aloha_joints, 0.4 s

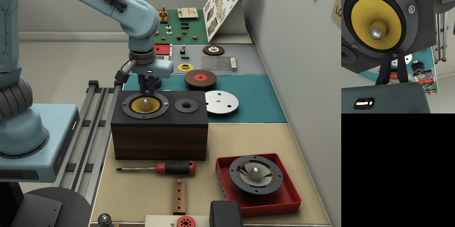R joints 38 14 41 112 -29 67 -86, 467 -26 144, 0 1 -100, -97 26 0, 15. Torso joints 382. Base. Camera 570 -805 641, -3 80 -60, 100 4 -1
[0.668, 0.248, 0.714, 1.962, -0.503, 1.167, -1.500, 0.21, 0.382, 0.000, 0.000, 0.000]

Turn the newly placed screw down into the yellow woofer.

[0.790, 0.284, 0.863, 1.957, -0.580, 1.189, -2.300, 0.21, 0.382, 0.000, 0.000, 0.000]
